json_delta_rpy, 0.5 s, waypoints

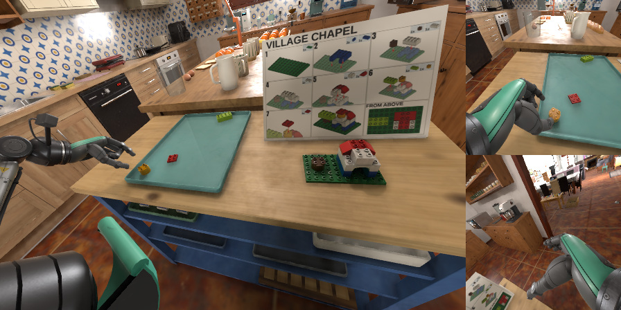R 467 -318 424, 72 43 -54, 50 -86 -1, 96, tips 15 -12 123, 21 106 124, 4 106 125, -13 107 122, -28 104 102. L 303 604 68, 41 -41 -82, -70 -71 0, 27, tips 15 -17 124, 15 -76 125, 6 -43 74, -10 -41 66, -22 -39 60. Base. Head 38 25. Camera 213 57 345, 54 56 -63, 58 -79 -19

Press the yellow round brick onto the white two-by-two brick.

{"right": {"position": {"x": 0.1, "y": -0.2, "z": -0.1}}, "left": {"position": {"x": 9.7, "y": -20.0, "z": -27.3}, "thumb": {"thumb_x": 0.1, "thumb_y": -0.4, "thumb_z": 0.0}, "index": {"index_x": 0.0, "index_y": 0.8, "index_z": 0.0}, "middle": {"middle_x": 0.0, "middle_y": -0.4, "middle_z": -0.7}, "ring": {"ring_x": 0.0, "ring_y": 0.0, "ring_z": -0.4}, "little": {"little_x": 0.2, "little_y": 0.0, "little_z": 0.1}}, "base": {"forward": -0.1, "left": 0.2, "turn_left": 0.0}}
